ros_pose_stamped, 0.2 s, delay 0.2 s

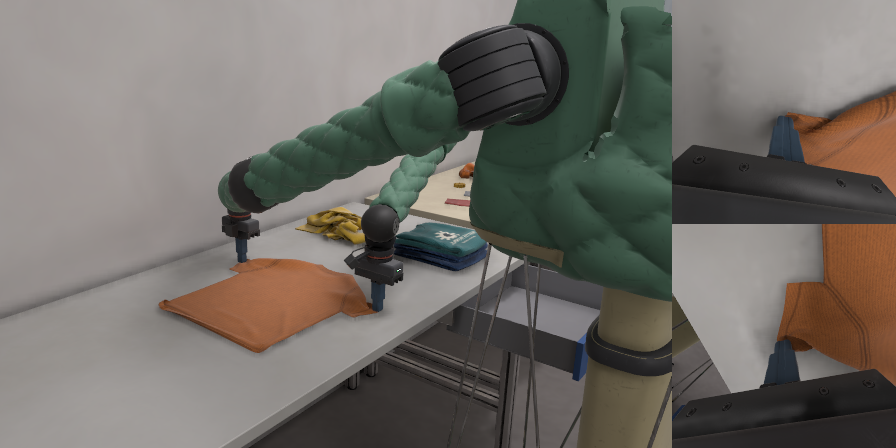R 468 -27 814, 0 0 -100, 100 0 0, 0. L 959 -31 814, 0 0 -100, -100 -1 0, 0. Base. Camera -353 1113 1473, 61 -73 -31, -77 -64 0
right_pose: {position: {x: 0.4683, y: -0.0265, z: 0.8144}, orientation: {x: -0.707, y: -0.708, z: -0.001, w: 0.000}}
right_gripper: {position: 0.0000}
left_pose: {position: {x: 0.9587, y: -0.0308, z: 0.8144}, orientation: {x: 0.709, y: -0.705, z: -0.001, w: 0.002}}
left_gripper: {position: 0.0000}
base: {forward: 0.0000, left: 0.0000, turn_left: 0.000}

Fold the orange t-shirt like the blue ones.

right_pose: {position: {x: 0.4450, y: -0.0261, z: 0.8134}, orientation: {x: -0.707, y: -0.708, z: 0.000, w: 0.001}}
right_gripper: {position: 0.0001}
left_pose: {position: {x: 0.9747, y: -0.0321, z: 0.8142}, orientation: {x: 0.710, y: -0.705, z: 0.000, w: 0.001}}
base: {forward: 0.0000, left: -0.0001, turn_left: 0.000}
